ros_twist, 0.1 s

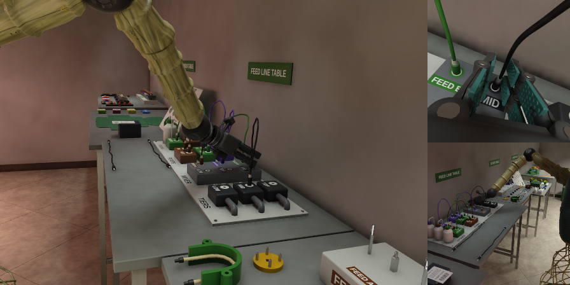R 933 -411 82, 87 -9 -49, -10 -99 1, 20. Camera 214 -1279 378, 54 82 -22, 84 -54 4

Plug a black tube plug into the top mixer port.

twist: {linear: {x: -0.080, y: 0.005, z: 0.059}, angular: {x: 0.00, y: 0.00, z: 0.00}}
gripper: {position: 0.020}
